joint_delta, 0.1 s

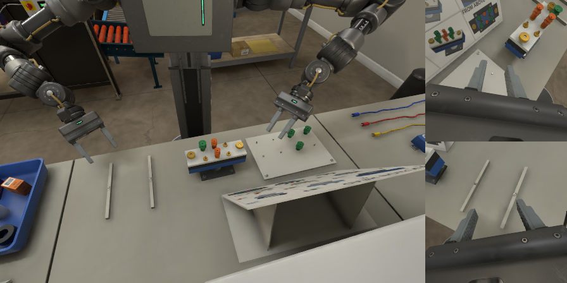R joints 29 65 -49 127 -35 -22 -107, 469 -249 915, 53 55 -65, 71 -70 -1, 72. L joints 72 83 -102 133 -20 -14 -106, 423 308 946, 51 -54 -67, -72 -69 0, 34. Torso joints 765. Camera 867 92 1429, -64 2 -76, 2 100 0

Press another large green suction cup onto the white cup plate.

R501499500500499499501500 L461572489475558525474500
